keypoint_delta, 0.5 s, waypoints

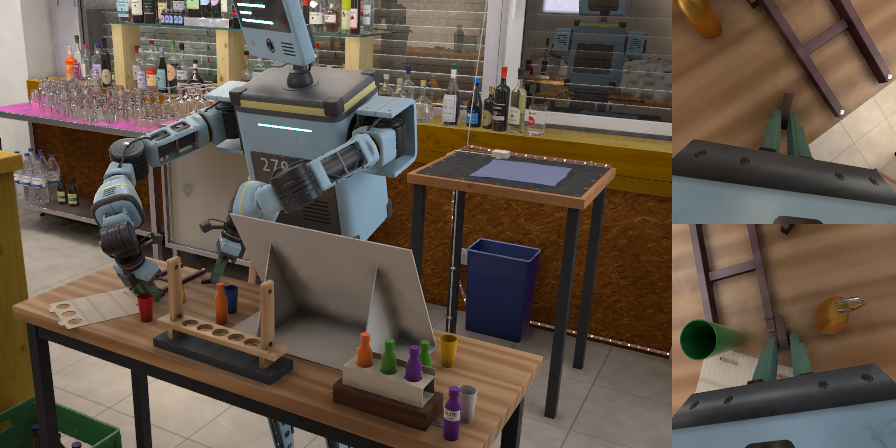R -462 775 1788, 24 88 41, 87 0 -50, 18. L -320 775 1917, -40 92 -8, -21 -1 98, 10. Base. Camera 791, 0 31 95, 100 -1 0

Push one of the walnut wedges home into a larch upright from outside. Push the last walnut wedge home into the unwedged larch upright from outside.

R502500504516500491485500509 L500500500502500491498500510
